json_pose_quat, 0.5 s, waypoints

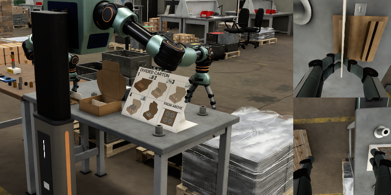R 385 -466 1028, 0 0 -100, 0 100 0, 126, tips 0 -75 146, 12 74 147, -12 74 147. L 382 567 872, 7 17 -98, -100 2 -7, 0, tips 0 9 145, 12 -7 147, -12 -7 146. Base. Camera -1034 -1488 1548, 69 67 -28, 70 -72 1
{"right": {"position": [0.385, -0.466, 1.028], "rotation": [0.001, 0.000, -1.000, 0.000], "gripper": 0.126, "thumb": [0.000, -0.075, 0.146], "index": [0.012, 0.074, 0.147], "middle": [-0.012, 0.074, 0.147]}, "left": {"position": [0.382, 0.567, 0.872], "rotation": [0.086, -0.699, 0.709, 0.037], "gripper": 0.000, "thumb": [0.000, 0.009, 0.145], "index": [0.012, -0.007, 0.147], "middle": [-0.012, -0.007, 0.146]}, "base": [0.000, 0.000, 0.000]}

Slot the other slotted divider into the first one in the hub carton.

{"right": {"rotation": [0.001, 0.000, -1.000, -0.001]}, "left": {"position": [0.383, 0.567, 0.931], "rotation": [0.089, -0.698, 0.710, 0.035], "thumb": [0.000, 0.003, 0.142], "index": [0.012, -0.002, 0.145], "middle": [-0.012, -0.002, 0.144]}}
